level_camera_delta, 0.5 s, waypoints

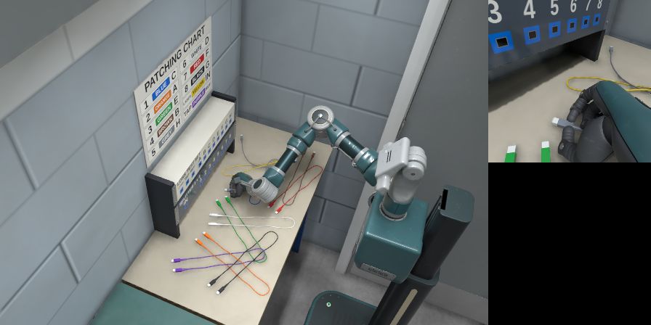R -3 1348 1136, -54 84 6, -3 -9 100, 0, tips 18 36 106, 19 56 108, 7 43 66, -10 40 59, -21 40 53. Base. Camera 1345, 3 72 69, 100 -4 0

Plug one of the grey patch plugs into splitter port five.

R505470500500500500501t500506498i501493496m500501497r500501499l500501498 B500499500
